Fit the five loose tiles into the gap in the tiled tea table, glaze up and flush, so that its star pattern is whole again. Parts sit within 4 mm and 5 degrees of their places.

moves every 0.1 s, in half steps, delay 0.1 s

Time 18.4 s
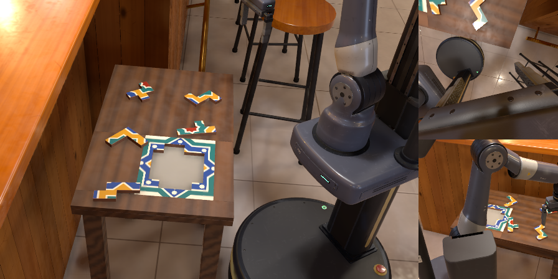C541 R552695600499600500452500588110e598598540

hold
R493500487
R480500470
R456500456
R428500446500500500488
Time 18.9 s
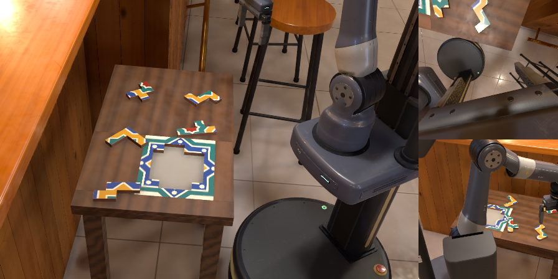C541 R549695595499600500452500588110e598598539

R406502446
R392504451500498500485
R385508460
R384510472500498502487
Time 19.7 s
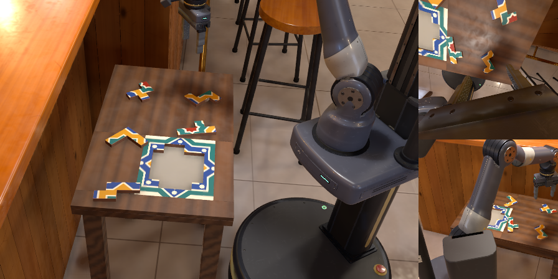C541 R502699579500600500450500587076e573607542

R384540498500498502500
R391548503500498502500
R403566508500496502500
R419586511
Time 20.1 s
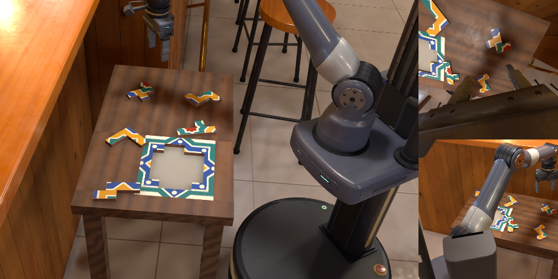C541 R477708579500600500449500586076e553623547

R445596509
R471604510500498502500
R491596507
R501582506
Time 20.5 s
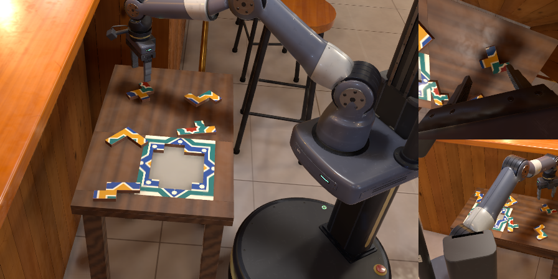C541 R466730581500600499447501585076e541642550

R504560504
R504542502
R504522500
R504508498
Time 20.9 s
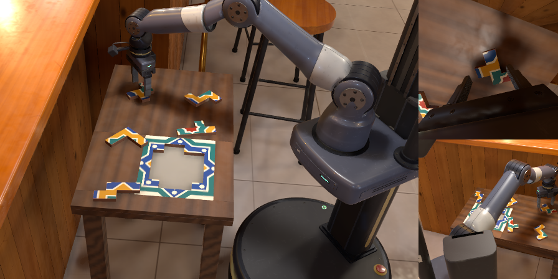C541 R466742581500600499447500585076e538649552

R502500500
hold
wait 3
R502496498
hold
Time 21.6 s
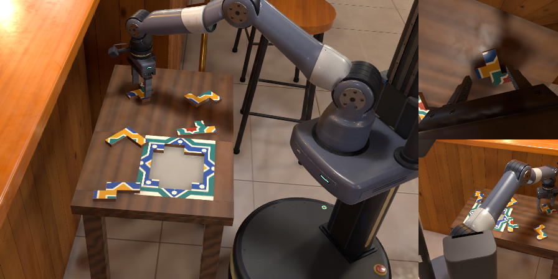C541 R467743581500600500447500585076e538649552

hold
R502500498
R504510500
R506518501
R506522501
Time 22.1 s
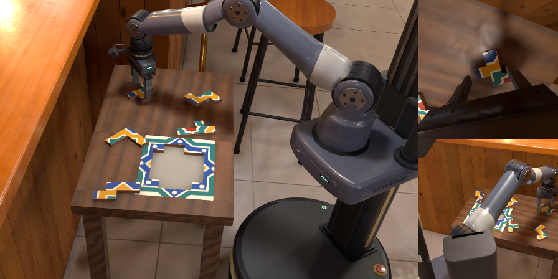C541 R467744581500600500447500585076e538649552

R502518500
R500512500
R500506498
R502502498
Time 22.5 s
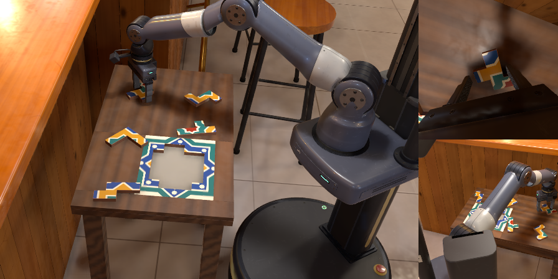C541 R467748582500600500447500585076e537651553

hold
hold
R502498500500500500460
R502498500500500500460
R502498500500500500460
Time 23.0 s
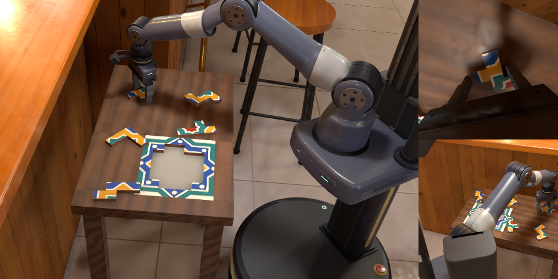C541 R467749581500600500447500585076e537652553

R502498498500500500460
R502498498500500500460
R500498498500500500490
R500496500500500500490
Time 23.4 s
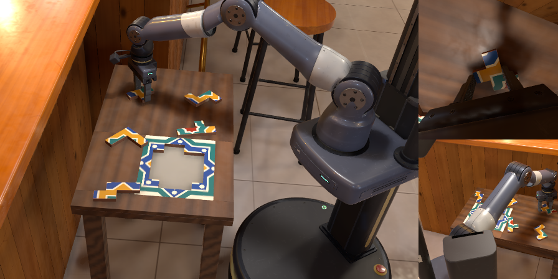C541 R467748581500600499447500585058e537652553

R502482500500500500490
R502466500
R502454500
R500450498
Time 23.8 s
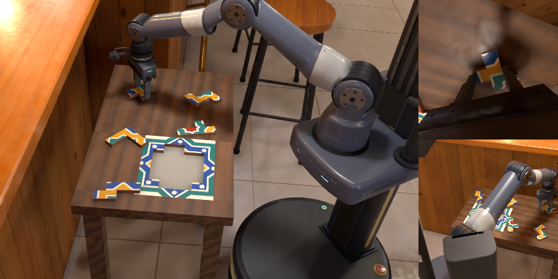C541 R467745581500600499447501585058e537650552

R502466498
hold
R502498500
hold
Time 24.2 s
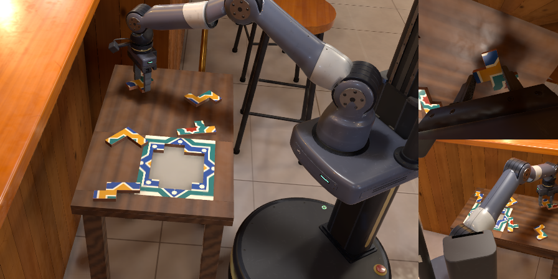C541 R467738581500600499447501585058e539646552

R502498496
R508496481502504500500
R513494461502514500500
R519494441500534500500
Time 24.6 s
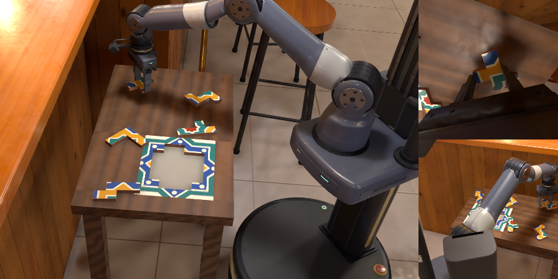C541 R468738580500600500448500586058e539645551

R522496428500556502500
R525496424500570502500
R524496426500576500500
R522498428500578500500
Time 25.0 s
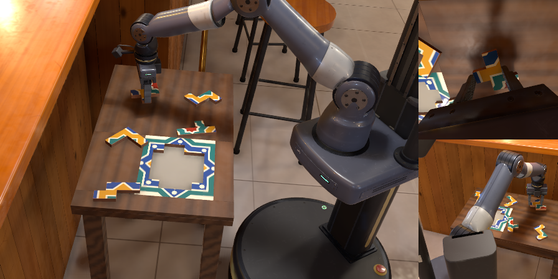C541 R472738565499600500484500599058e542636543

R524498428500578500500
R524498428498580500500
R522498428498578500500
R524498426500578500500
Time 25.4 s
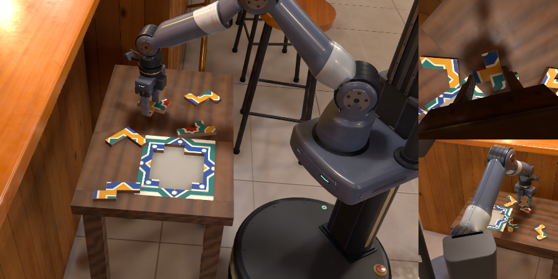C541 R477738550500600500542500591058e544630535

R524498426500580500500
R524496428500580500500
R524498428500578500500
R522502430500574500500
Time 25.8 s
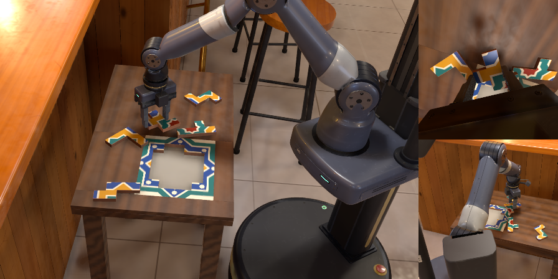C541 R482738533500600500586500551058e546625527

R522506432500570500500
R519516437498552500500
R516524449498532500500
R513530467500516500500
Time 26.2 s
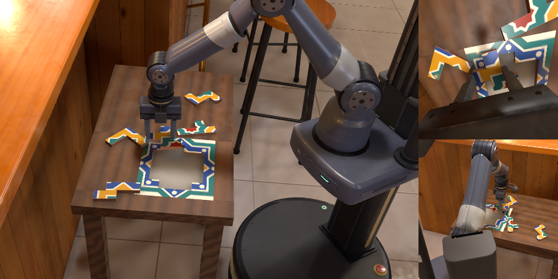C541 R487740518500600500600500504058e548623519

R507528487
R502518496
hold
hold
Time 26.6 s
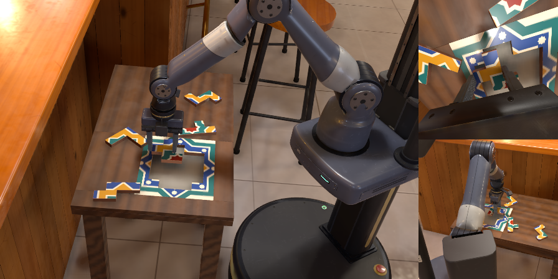C541 R488746514500600500600500497058e545626517

hold
hold
hold
R502498502
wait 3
R506502503498502500500
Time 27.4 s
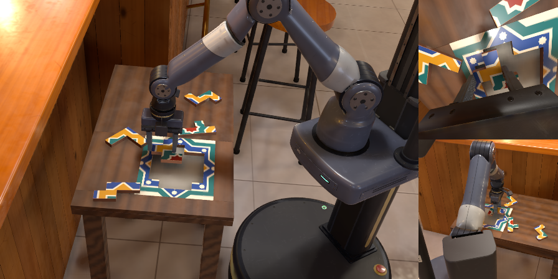C541 R488746514500600500600500497058e545626517

R510508505498502502500
R506510503
R502508500
R502506500
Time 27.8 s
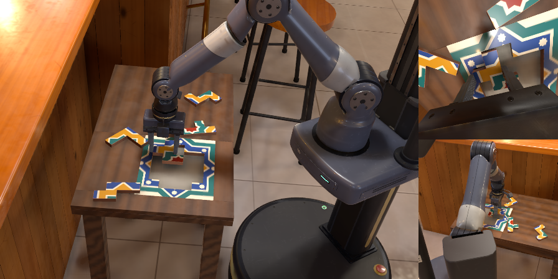C541 R489748515499600499600501496058e545626518

R502506500
R502508502
R500508502
hold
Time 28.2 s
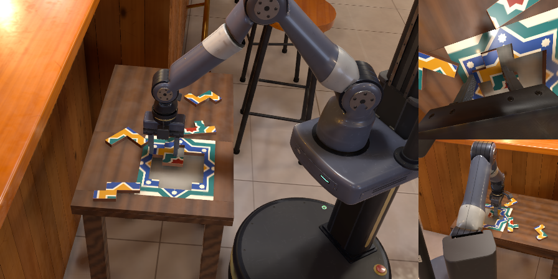C541 R489750515499600499600501496058e544627518

hold
hold
R502500500500500500514
R502500500500500500508
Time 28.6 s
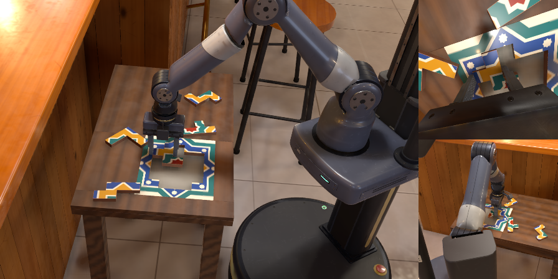C541 R489750515499600499600501496058e544627518

hold
hold
R502488502
R502470502
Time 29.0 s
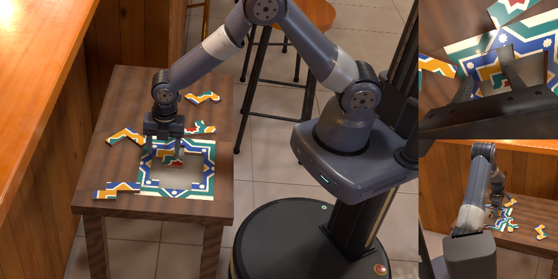C541 R489750515500600499600500496066e544628518

R507452517500504500496
R518442542500510500500
R528448569500518500491
R537468587500528500500
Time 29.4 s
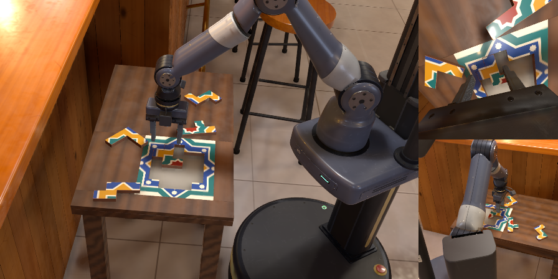C541 R491740521499600499600501491057e549622520

R542486600500536498494
R544496600500536498500
R545498602500536500500
R543498602502536500500
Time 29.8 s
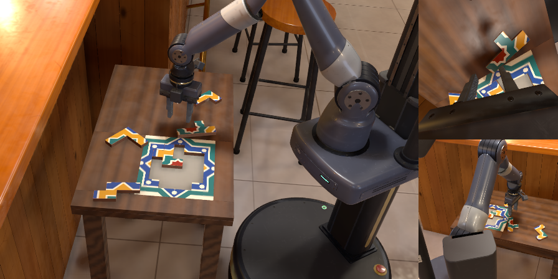C541 R500737543499600498594500465047e556617530

R541500602502536498500
R543500602502536498500
R542502596500534500500
R538504590500530500500
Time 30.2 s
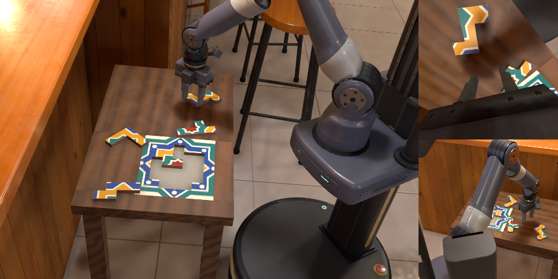C541 R509737565500600499581500441047e560616542

R532512577502522500500
R527522563502514500500
R518528542502508498500
R508528521
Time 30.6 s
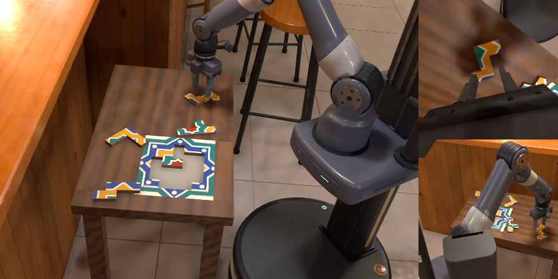C541 R516741581499600499571500430047e563618552

R502520504500500500500
R502508500
hold
R502500498
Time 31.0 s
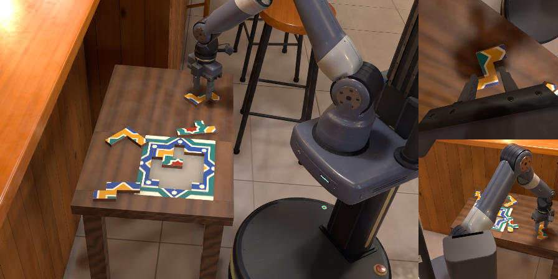C541 R516744583500600499571500429047e561620554

R500500498
hold
hold
R500500498
hold
R500500498
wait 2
R504510500
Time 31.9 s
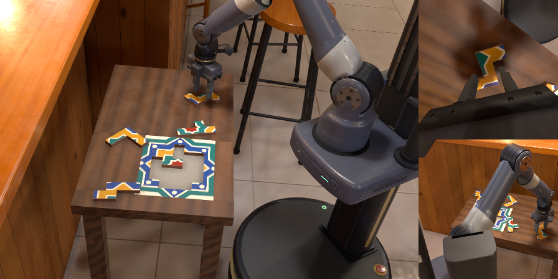C541 R516745582500600499571500429047e561621554

R506520501502500500500
R506518501
R502510500
hold
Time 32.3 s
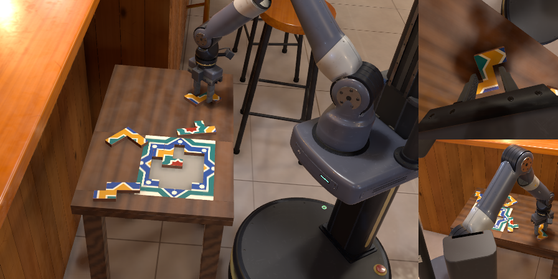C541 R517748582500600500571500429047e560622555

hold
R500498498500500500460
R500498498500500500460
R502500500500500500460
R502500500500500500462
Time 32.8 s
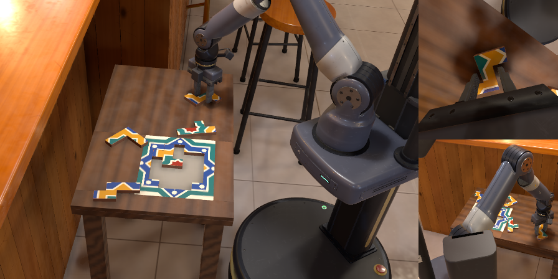C541 R517749582500600500571500429038e559622555

hold
hold
R500496500
R500482500
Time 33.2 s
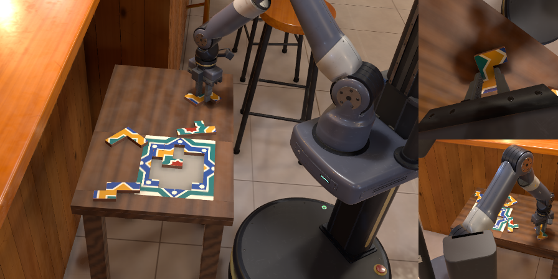C541 R517749583500600500571500429028e559622555

R500466500
R502454498
R502452498
R502470498
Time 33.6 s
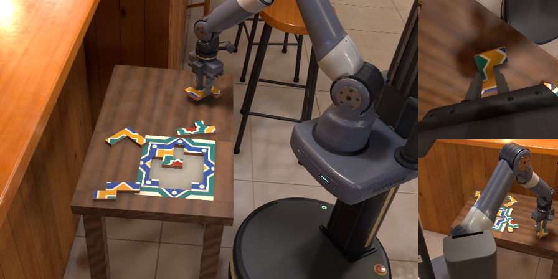C541 R517741582500600500571500429028e562619553

R500488500
hold
hold
R498498482500496500500
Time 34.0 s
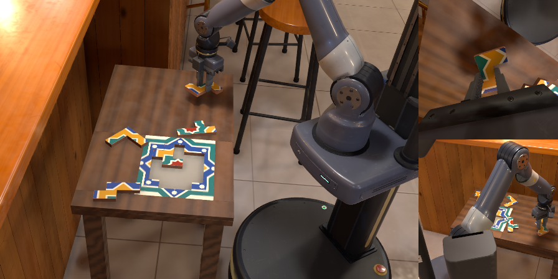C541 R517739582500600500571500429028e564617552

R495496459500488502500
R495496443500466502500
R494496435500446500500
R492498433500436500500
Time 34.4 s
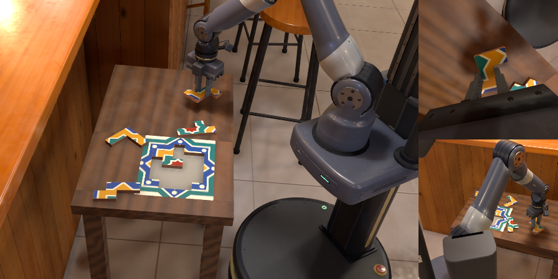C541 R516738573499600500583501444028e564615548

R492498433500428500500
R492498435498426500500
R492498435498428500500
R494500433500428500500
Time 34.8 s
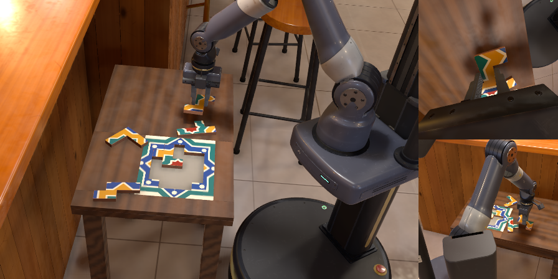C541 R514738559500600500600500495028e563613541

R494498433500426500500
R494498435500426500500
R494498435498426500500
R492498435498426500500
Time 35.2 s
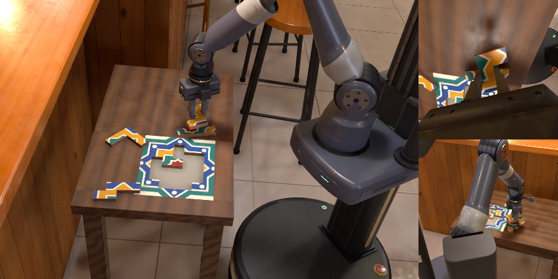C541 R512738544500600500587500549028e562612533

R492498435500426500500
R492500435500426500500
R494502435500428500500
R493506437498432500500
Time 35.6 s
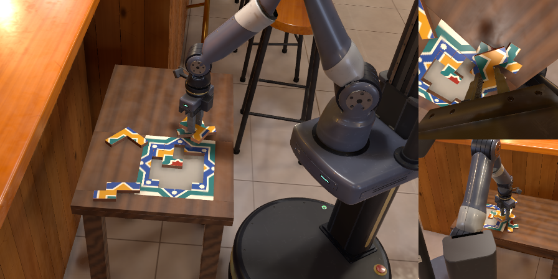C541 R510738529500600500547500588028e561612526

R493510439498438500500
R494522447500454500500
R496532457500472500500
R496532474500486500500
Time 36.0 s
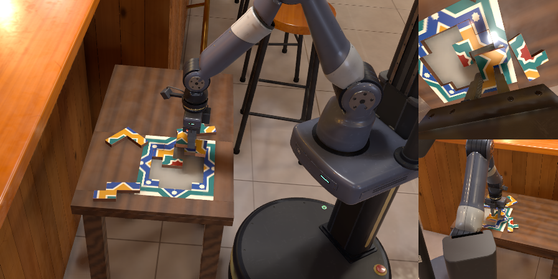C541 R509741518500600500510500600028e558614519

R499526490
R502516498
hold
hold
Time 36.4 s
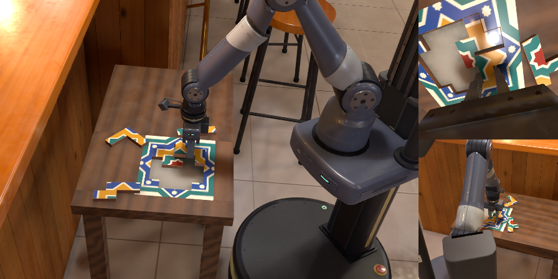C541 R508747514500600500503500600028e553617517

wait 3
R502498502
hold
R502498502
hold
hold
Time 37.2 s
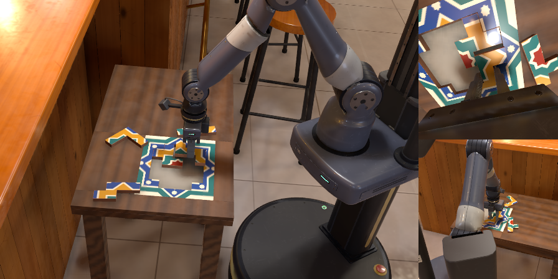C541 R509747515500600500504500600028e554617517

R496500500
R494500499
R496502500
R500504500
R500506500
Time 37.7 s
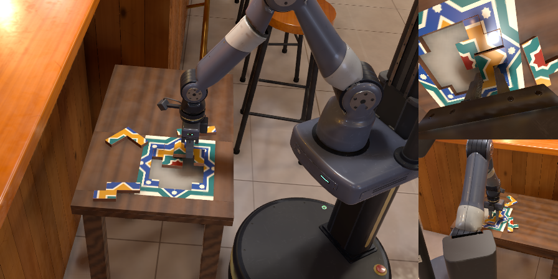C541 R508748515500600500504500600028e553618517

R502508500
R502510500
R502508502
R502504502
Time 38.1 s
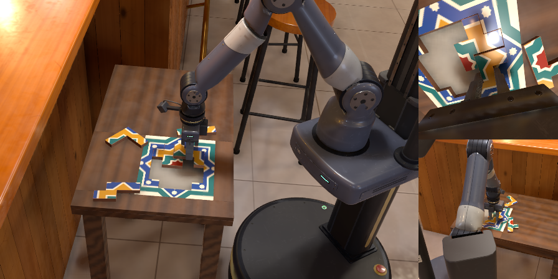C541 R508750514500600500504500600028e552619517

hold
hold
hold
R500498500500500502515
R500498500500500502508
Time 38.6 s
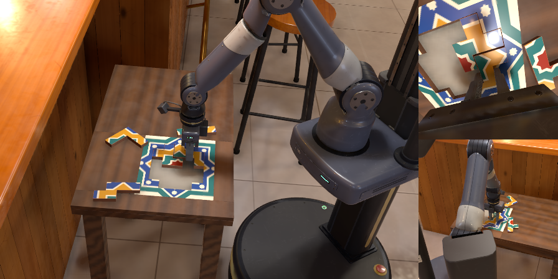C541 R508750515500600500504500600028e551620517

hold
hold
R502490500
R502470502
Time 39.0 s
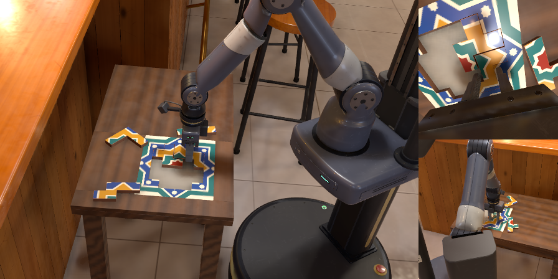C541 R508750515499600500504500600036e551619517

R502452518500496500510
R504442545498486500500
R506452569498478500511
R507476585500474500500
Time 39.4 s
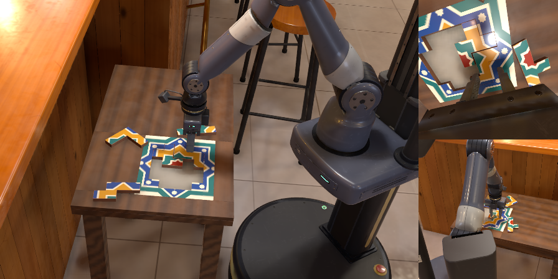C541 R508741519499600499499501600044e558614520

R507502583500476498500
R504518571500482498500
R504526547500490500500
R502528522
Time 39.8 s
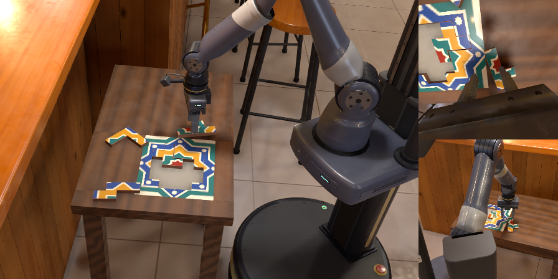C541 R509740536500600499482501598047e559614529

R501522506502498500500
hold
R500500500
hold
